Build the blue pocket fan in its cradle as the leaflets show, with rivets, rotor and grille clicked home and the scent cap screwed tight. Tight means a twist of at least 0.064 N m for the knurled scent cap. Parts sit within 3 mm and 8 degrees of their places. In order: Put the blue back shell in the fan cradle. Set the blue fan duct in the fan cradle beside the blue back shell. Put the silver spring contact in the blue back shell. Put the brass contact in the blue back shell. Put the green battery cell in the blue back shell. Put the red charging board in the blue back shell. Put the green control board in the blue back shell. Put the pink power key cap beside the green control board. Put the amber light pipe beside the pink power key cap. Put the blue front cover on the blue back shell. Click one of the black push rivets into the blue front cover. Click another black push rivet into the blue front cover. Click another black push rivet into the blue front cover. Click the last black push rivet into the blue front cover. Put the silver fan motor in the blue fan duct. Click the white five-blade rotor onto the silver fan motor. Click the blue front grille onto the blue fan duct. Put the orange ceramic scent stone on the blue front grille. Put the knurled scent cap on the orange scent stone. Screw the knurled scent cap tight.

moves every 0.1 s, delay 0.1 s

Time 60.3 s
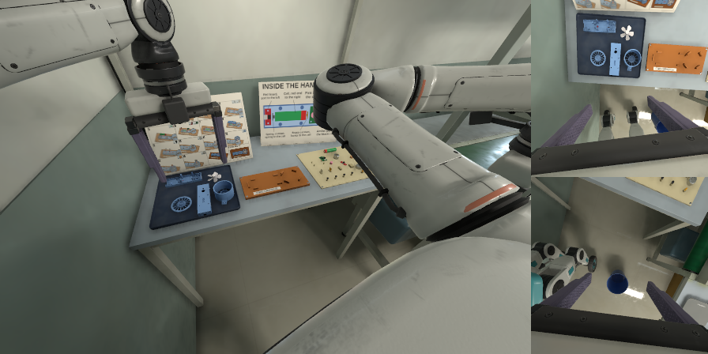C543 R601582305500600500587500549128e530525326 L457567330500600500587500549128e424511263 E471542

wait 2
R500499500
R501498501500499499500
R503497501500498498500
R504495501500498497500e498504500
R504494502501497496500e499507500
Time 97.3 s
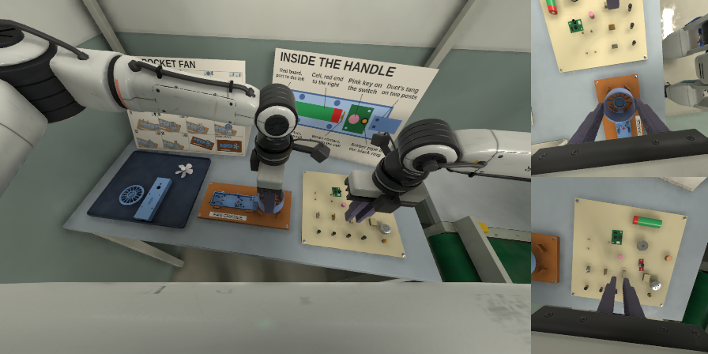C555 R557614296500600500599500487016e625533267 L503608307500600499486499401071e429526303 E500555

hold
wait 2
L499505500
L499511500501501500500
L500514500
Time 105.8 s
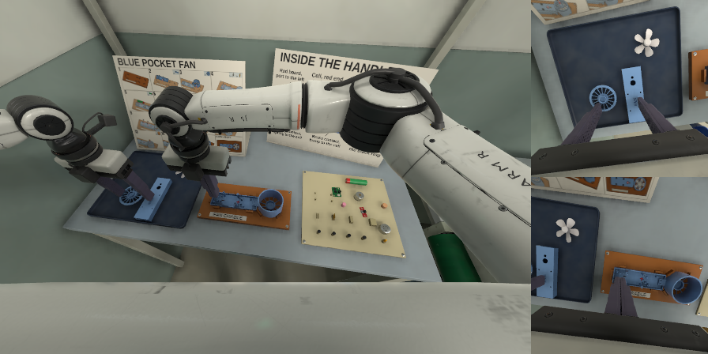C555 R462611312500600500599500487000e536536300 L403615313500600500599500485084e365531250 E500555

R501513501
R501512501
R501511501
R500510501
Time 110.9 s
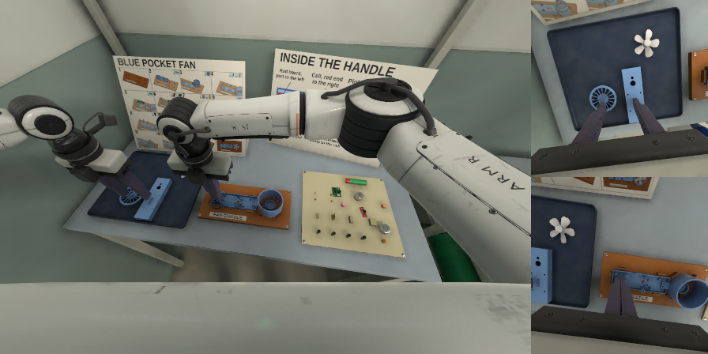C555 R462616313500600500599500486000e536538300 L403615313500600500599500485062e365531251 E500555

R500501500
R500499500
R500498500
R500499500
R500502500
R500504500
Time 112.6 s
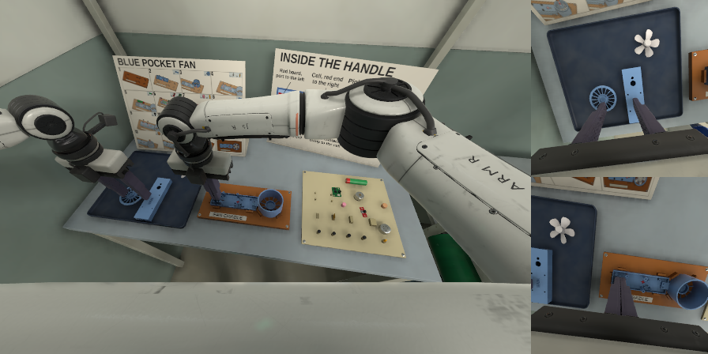C555 R462616313500600500599500486000e536538300 L403615313500600500599500485062e365531251 E500555

hold
R500501500
R500499499
hold
R500499499
R500502499
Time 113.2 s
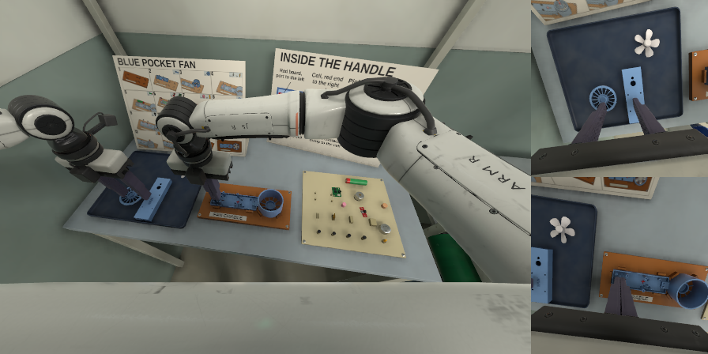C555 R462616313500600500599500486000e536538300 L403615313500600500599500485062e365531251 E500555

R500504500
hold
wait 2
R500501500
R500499500
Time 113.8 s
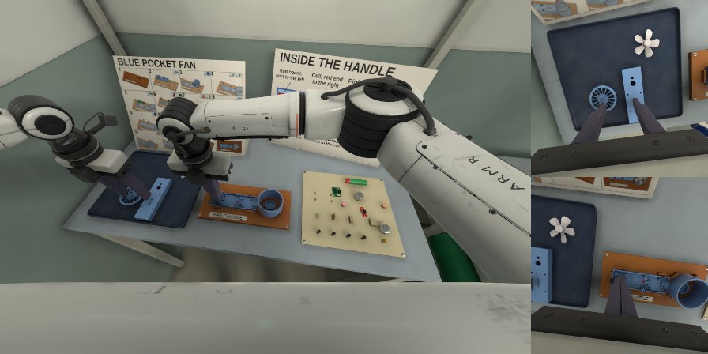C555 R462616313500600500599500486000e536538300 L403615313500600500599500485062e365531251 E500555

R500499501
R500499502
R500502502
R500504501
hold
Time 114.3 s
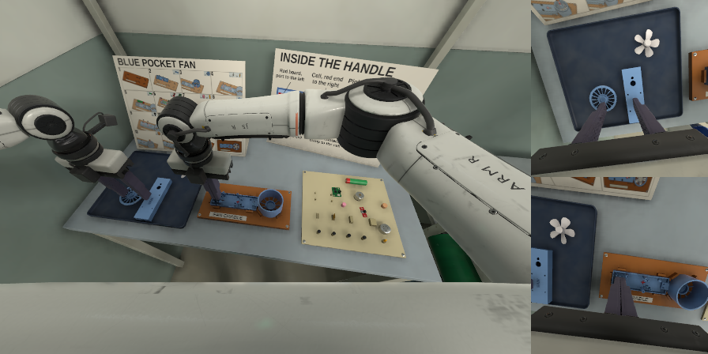C555 R462616313500600500599500486000e536538300 L403615313500600500599500485062e365531251 E500555

R500501500
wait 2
R500502500
R500504500
R500504500
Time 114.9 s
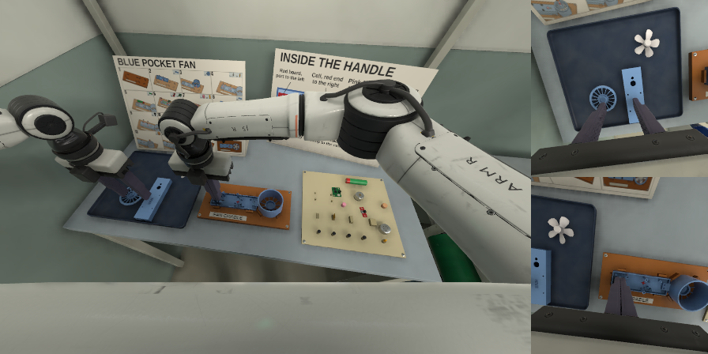C555 R463617313500600500599500486000e536539300 L403615313500600500599500485062e365531251 E500555

R500504500
hold
hold
R500497500
R500492500
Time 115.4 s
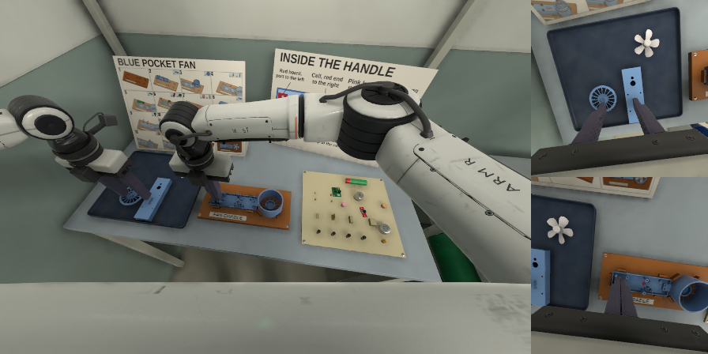C555 R462618313500600501599500486000e536539300 L403615313500600500599500485062e365531251 E500555

R500493500
R500497499
R499502499
R499504499
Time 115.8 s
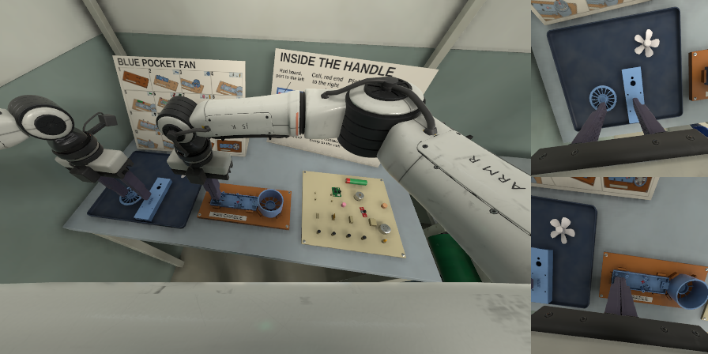C555 R462616313500600500599500486000e536538300 L403615313500600500599500485062e365531251 E500555

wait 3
R500501499
R500499499
R501498500
R501499501
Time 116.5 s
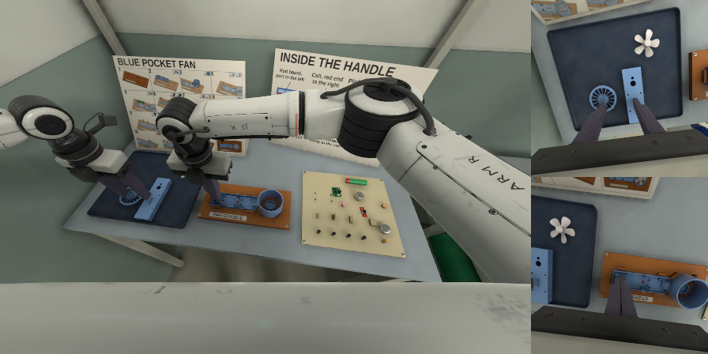C555 R462616313500600500599500486000e536538300 L403615313500600500599500485062e365531251 E500555

R501502500
R501504500
R500503500
R500503500
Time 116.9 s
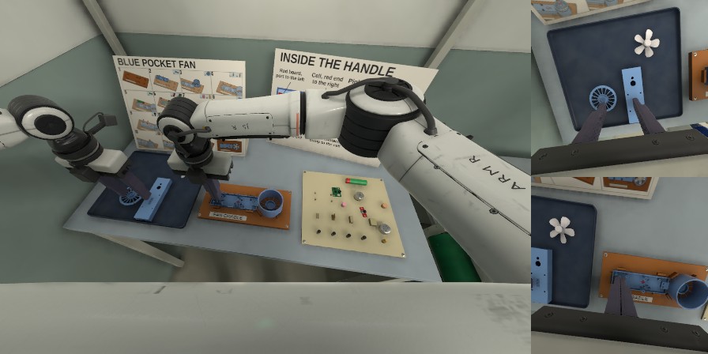C555 R463616313500600500599500486000e536538300 L403615313500600500599500485062e365531251 E500555

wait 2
R500501500
R500499500
hold
R499499500
R499501500
R499504500
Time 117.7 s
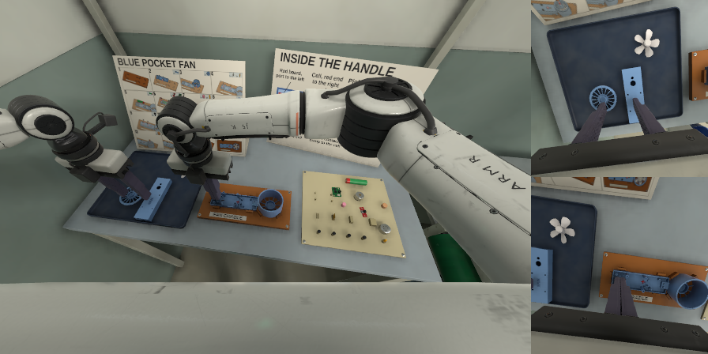C555 R462616313500600500599500486000e536538300 L403615313500600500599500485062e365531251 E500555

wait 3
R500501499
R500499500
R501499501
hold
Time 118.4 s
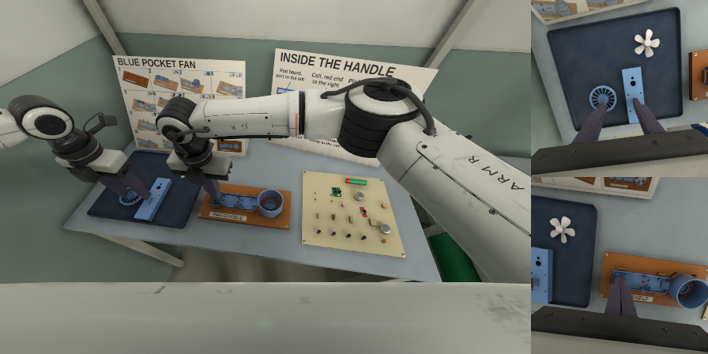C555 R462616313500600500599500486000e536538300 L403615313500600500599500485062e365531251 E500555

R501502501
R500504500
R500503500
hold
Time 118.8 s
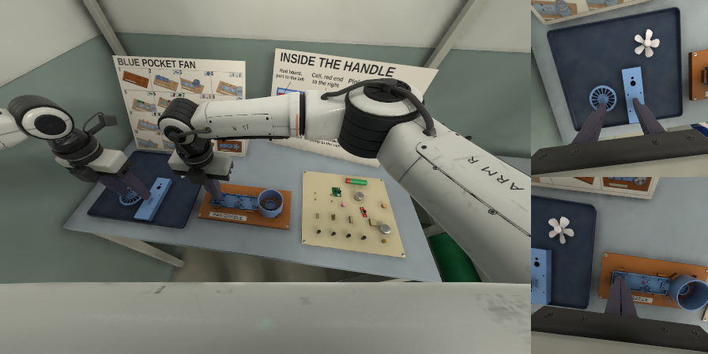C555 R463617313500600500599500486000e536538300 L403615313500600500599500485062e365531251 E500555

hold
R500502500
R500504500
R500504500
R500504500
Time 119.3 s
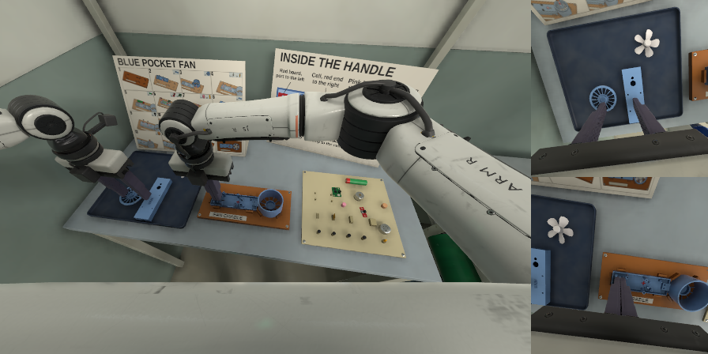C555 R463618313500600500599500486000e536539300 L403615313500600500599500485062e365531251 E500555

hold
hold
R500497500
R500492500
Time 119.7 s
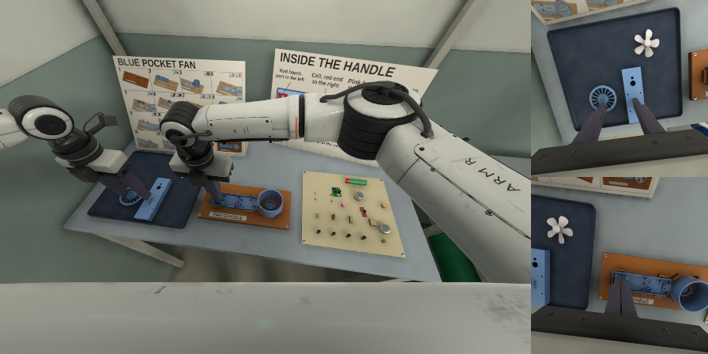C555 R463618313500600501599500486000e536539300 L403615313500600500599500485062e365531251 E500555

R500493499
R500497498
R500502498
R500504499
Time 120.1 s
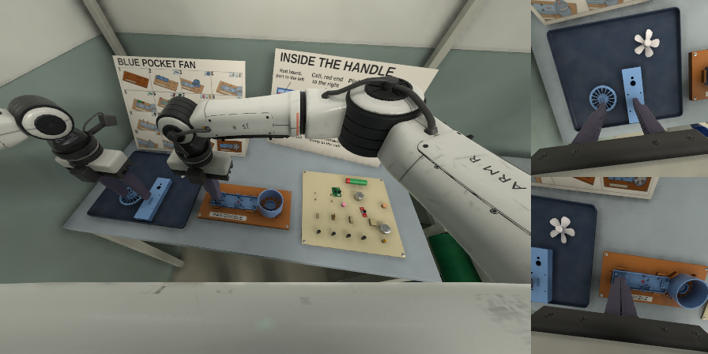C555 R463616313500600500599500486000e536538300 L403615313500600500599500485062e365531251 E500555

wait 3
R500501500
R500499500
R500498501
R500499503
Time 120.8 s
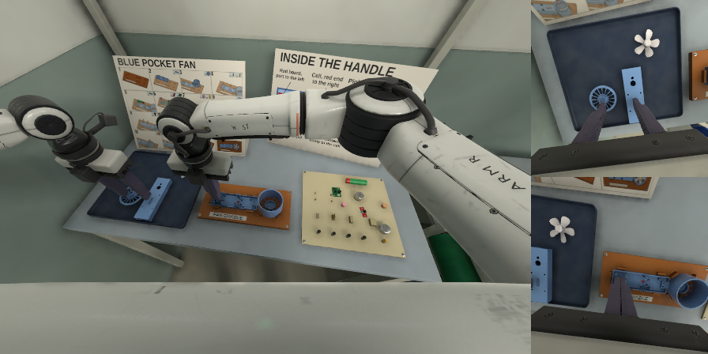C555 R463616313500600500599500486000e536538300 L403615313500600500599500485062e365531251 E500555

R500502502
R500504500
R500504500
hold
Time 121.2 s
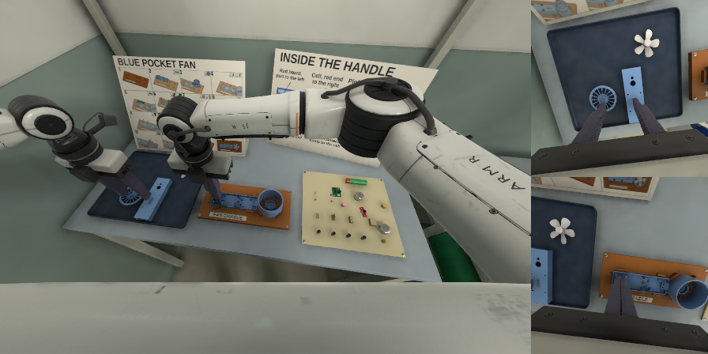C555 R462616314500600501599500486000e536538300 L403615313500600500599500485062e365531251 E500555

hold
R500501500
R500499500
R500498500
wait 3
